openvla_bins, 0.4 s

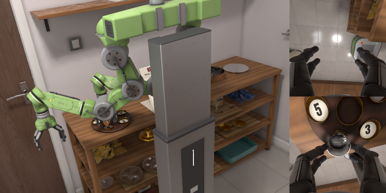R -220 141 1578, 10 89 44, 96 -20 19, 51, tips 18 -31 146, 18 36 148, -18 41 147, -18 -41 147. L -464 227 1355, 9 89 44, 84 -31 45, 99, tips 18 58 147, 18 -58 147, -18 -58 146, -18 58 146. Base. Camera 883, -9 -89 -45

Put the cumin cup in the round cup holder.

130 143 136 128 128 128 74 128 128 128 128 128 128 128 128 128 128 128 128 128 128 128 128 128 128 202 128 128 128 128 128 128 128 128 128 128 128 128 128 128 128
